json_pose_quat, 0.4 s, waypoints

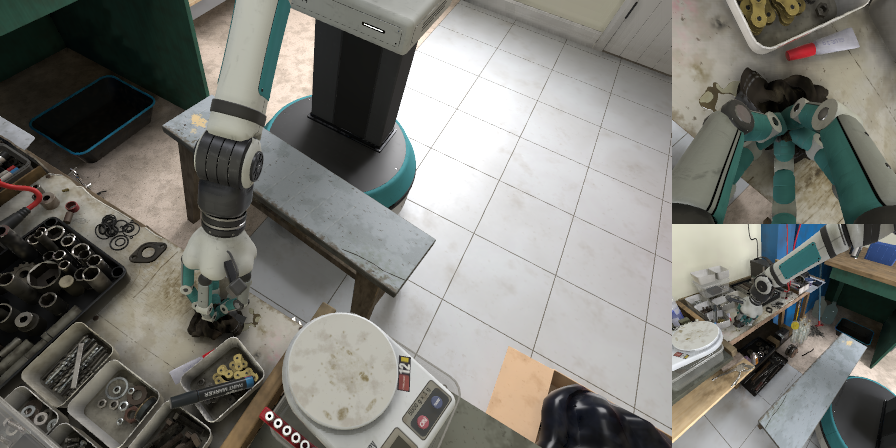R 803 216 658, 47 13 -87, 0 -99 -15, 3, tips 0 -7 142, 10 -5 144, 7 8 144, -6 9 144, -9 -5 144. Camera 924 451 1259, -51 -22 -83, -52 85 9
{"arm": {"position": [0.803, 0.216, 0.658], "rotation": [0.073, -0.967, 0.018, -0.243], "gripper": 0.003, "thumb": [0.000, -0.007, 0.142], "index": [0.010, -0.005, 0.144], "middle": [0.007, 0.008, 0.144], "ring": [-0.006, 0.009, 0.144], "little": [-0.009, -0.005, 0.144]}}

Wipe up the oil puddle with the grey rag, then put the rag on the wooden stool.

{"arm": {"position": [0.802, 0.245, 0.657], "rotation": [0.077, -0.967, 0.000, -0.243], "gripper": 0.022, "thumb": [0.000, 0.012, 0.127], "index": [-0.021, 0.007, 0.116], "middle": [-0.014, -0.019, 0.115], "ring": [0.013, -0.019, 0.116], "little": [0.022, 0.008, 0.115]}}
